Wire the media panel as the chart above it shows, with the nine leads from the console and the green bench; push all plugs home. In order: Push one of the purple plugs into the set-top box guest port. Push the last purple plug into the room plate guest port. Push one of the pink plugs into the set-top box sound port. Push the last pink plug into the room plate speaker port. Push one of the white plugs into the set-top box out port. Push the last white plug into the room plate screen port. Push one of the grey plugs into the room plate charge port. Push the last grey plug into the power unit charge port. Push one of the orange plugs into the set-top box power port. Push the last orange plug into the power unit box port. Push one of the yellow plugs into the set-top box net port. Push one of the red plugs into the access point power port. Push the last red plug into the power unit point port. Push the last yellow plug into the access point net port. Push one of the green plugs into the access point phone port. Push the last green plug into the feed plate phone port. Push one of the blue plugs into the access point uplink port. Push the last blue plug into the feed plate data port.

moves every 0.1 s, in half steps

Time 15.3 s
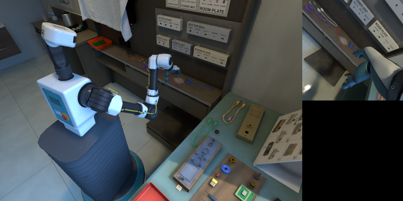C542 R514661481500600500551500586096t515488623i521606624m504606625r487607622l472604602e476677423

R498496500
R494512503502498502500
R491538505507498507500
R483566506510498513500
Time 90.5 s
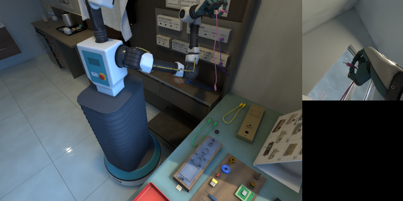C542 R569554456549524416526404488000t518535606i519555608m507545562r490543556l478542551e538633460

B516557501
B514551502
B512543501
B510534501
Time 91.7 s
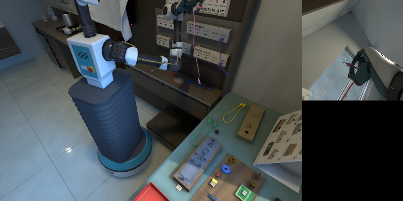C542 R550554475550524417526404488000t518535606i519555608m507545562r490543556l478542551e517633481

hold
hold
hold
hold
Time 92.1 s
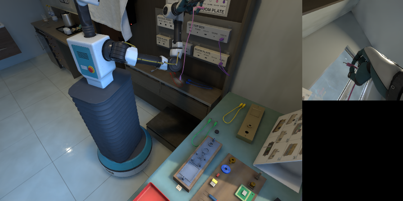C542 R551554475550524417526404488000t518535606i519555608m507545562r490543556l478542551e517633481

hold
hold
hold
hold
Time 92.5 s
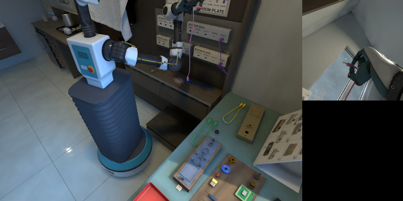C542 R551554475550524417526404488000t518535606i519555608m507545562r490543556l478542551e517633481

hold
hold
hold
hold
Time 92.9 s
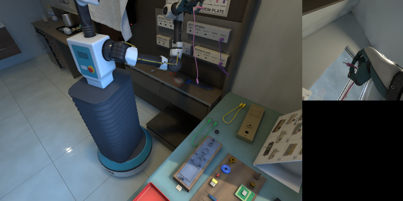C542 R551554475550524417526404488000t518535606i519555608m507545562r490543556l478542551e517633481

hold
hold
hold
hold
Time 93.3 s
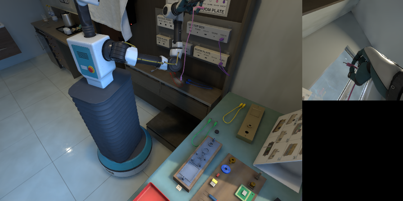C542 R551554475550524417526404488000t518535606i519555608m507545562r490543556l478542551e517633481

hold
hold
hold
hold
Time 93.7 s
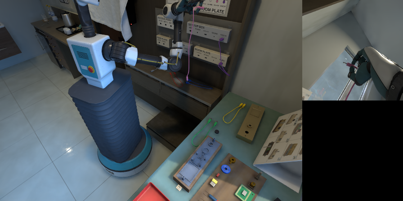C542 R551554475550524417526404488000t518535606i519555608m507545562r490543556l478542551e517633481

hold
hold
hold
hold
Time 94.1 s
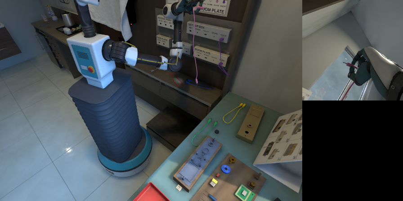C542 R551554475550524417526404488000t518535606i519555608m507545562r490543556l478542551e517633481

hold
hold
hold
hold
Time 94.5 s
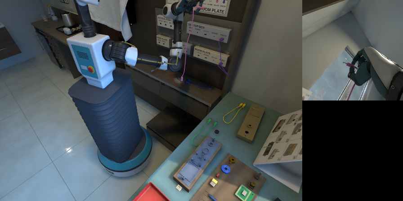C542 R551554475550524417526404488000t518535606i519555608m507545562r490543556l478542551e517633481

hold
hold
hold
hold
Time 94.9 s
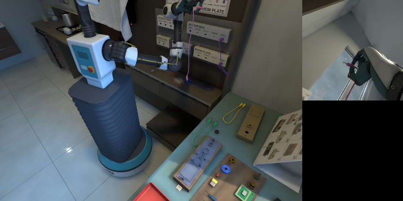C542 R551554475550524417526404488000t518535606i519555608m507545562r490543556l478542551e517633481

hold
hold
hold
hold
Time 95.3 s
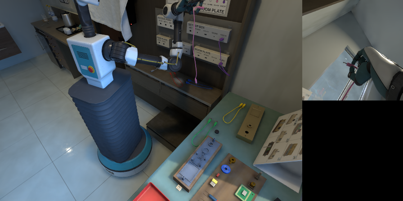C542 R551554475550524417526404488000t518535606i519555608m507545562r490543556l478542551e517633481

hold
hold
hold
R508518517504496496500
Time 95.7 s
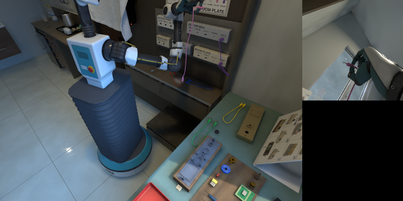C542 R551554475550524417525404488000t518535606i519555608m507545562r490543556l478542551e517633481

R522542536509494489500
R536568550508490483500
R543584558507484477500
R545594557503478475500
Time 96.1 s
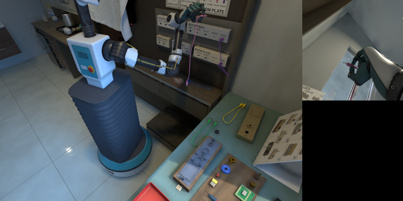C542 R558567484558522422516402485000t518535606i519555608m507545562r490543556l478542551e513642479

R543596556497474472500i501493496
R542596554493470473500t500508496i501492496
R545596555493466475500t500507496i501493496
R545596557494464479500t500509495i502492495
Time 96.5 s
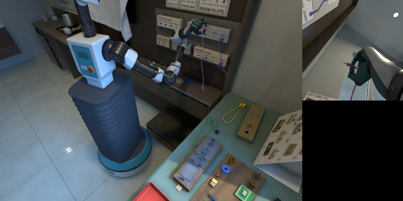C542 R570589498578505437498400491000t518535606i519555608m507545562r490543556l478542551e507652469

R543594558494462483500t500507496i501493496
R541592556496460486500t500508496i501492496
R540588554499462490500t501510495i502491495
R538570552499470494500t501511494i502489494
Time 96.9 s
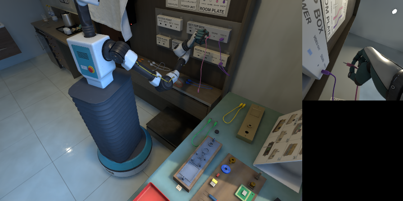C542 R579608510591495460491401492000t518535606i520555608m507545562r490543556l478542551e501658464

R536548548500480498500t501513493i502488493
R531522539500490500500t501514492i500486491
R525506529t502516491i500485490
R512498517500498500500
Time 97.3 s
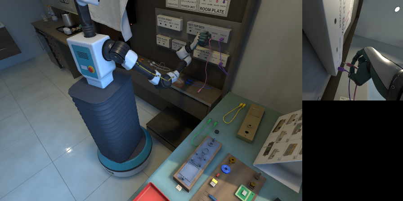C542 R586613518594495465491401492000t517535606i519554609m507545562r490543556l478542551e500660471

R502494504t501512493i501489493
Rt501507496i501493496
hold
hold
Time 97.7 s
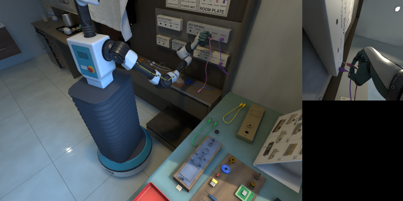C542 R586613518594495466491401491000t518535606i519554609m507545562r490543556l478542551e500659472

R496496500
hold
hold
hold
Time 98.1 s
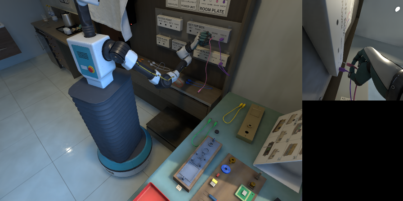C542 R586613519594495466491401492000t518535606i519554608m507545562r490543556l478542551e500660472

hold
hold
R498496504494508505500
R501496508491518509500
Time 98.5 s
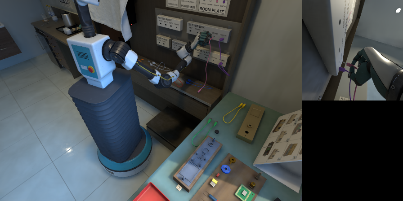C542 R586613519593496462493400494000t518535606i519554608m507545562r490543556l478542551e500660473

R503496512489522511500
R503496512489520511500
R499494506493514507500
R496496500
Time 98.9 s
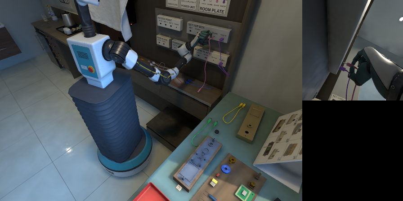C542 R587613520587499451499400501000t518535606i519554608m507545562r490543556l478542551e500659480

hold
R498496498
hold
hold
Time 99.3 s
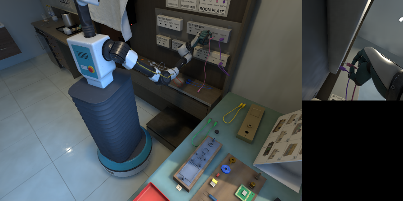C542 R587613520587499451499400501000t518535606i519554608m507545562r490543556l478542551e500659480

hold
hold
R498496500498498500500
hold
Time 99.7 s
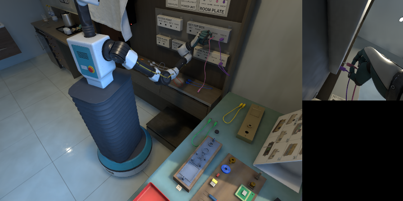C542 R587613521588499452499400501000t518535606i519554608m507545562r490543556l478542551e500659480

R498496500500496502500
R498496500
R500494502500498500500
R500496504
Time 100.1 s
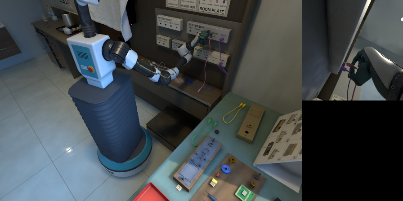C542 R588613521589500454500400501000t518535606i519554609m507545562r490543556l478542551e500659480

R500496504
R500496504
R502496504
R502496504
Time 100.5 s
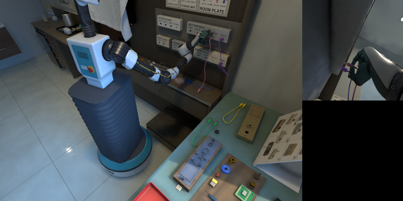C542 R589613522589499454500400501000t517535606i519555609m507545562r490543556l478542551e500658481

Rt501509496i502491495
Rt501510495i502490494
Rt502512494i503489493
Rt502513493i503487491
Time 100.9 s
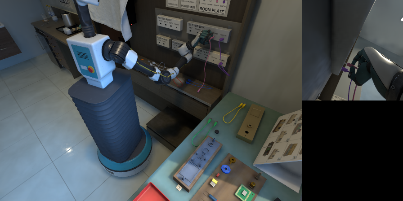C542 R589613522589499454500400501000t517535606i519555609m507545562r490543556l478542551e500658481

Rt502515492i503486490
Rt502516491
hold
R500498502t503518489i504482487
